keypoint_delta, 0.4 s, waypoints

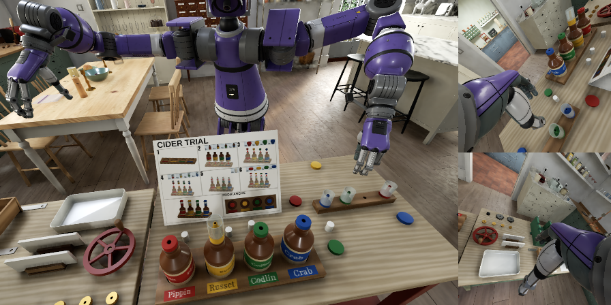R -518 233 537, 0 100 0, -36 0 -93, 96, tips 15 -12 123, 21 106 124, 4 106 125, -13 107 122. L 373 420 459, -1 100 0, 35 1 94, 50, tips 15 -14 124, 23 -79 125, 6 -79 125, -10 -41 66. Base. Camera 643, -2 62 78, 100 4 0

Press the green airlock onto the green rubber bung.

R500500499500500501500501501t500500500 L529605515504499505499500497t500500500i500500500m500500500r500500500 B500500500
